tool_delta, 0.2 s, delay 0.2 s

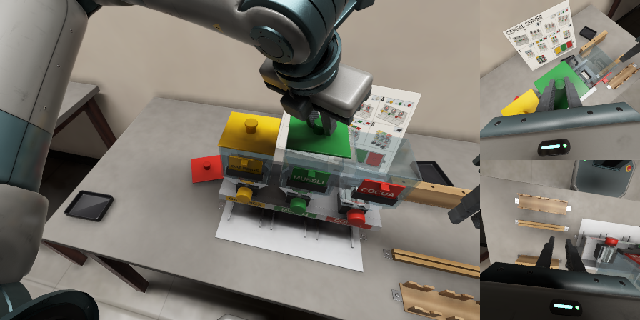R 428 398 208, 0 100 0, -97 0 24, 29. L 147 270 328, 40 82 41, 73 0 -69, 24. Base. Camera 636, 0 75 66, 100 0 0

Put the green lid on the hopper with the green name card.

R500499500 L492501507500501501490 B500500500
